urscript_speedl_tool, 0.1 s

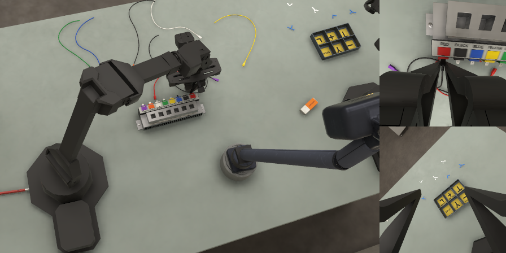R 679 1058 789, -17 78 60, 91 36 -20, 66. L 159 1217 584, 2 100 -4, -95 1 -32, 6. Camera 2057, 12 93 35, 99 -13 0

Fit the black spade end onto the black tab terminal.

speedl(in_tool([0.000, 0.000, 0.000, 0.00, 0.00, 0.00]), a=5) # right
rq_move(0) # right
speedl(in_tool([0.001, 0.000, 0.000, 0.00, -0.01, -0.03]), a=5) # left
rq_move(248) # left
